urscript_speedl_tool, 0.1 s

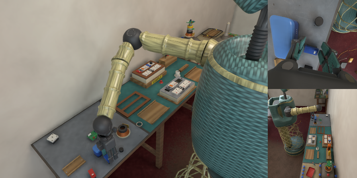R -178 890 608, 1 100 2, 66 1 -75, 53. Camera 933, -3 61 79, 100 6 0

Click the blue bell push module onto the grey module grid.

speedl(in_tool([0.002, 0.001, 0.006, 0.00, 0.00, 0.00]), a=5)
rq_move(135)
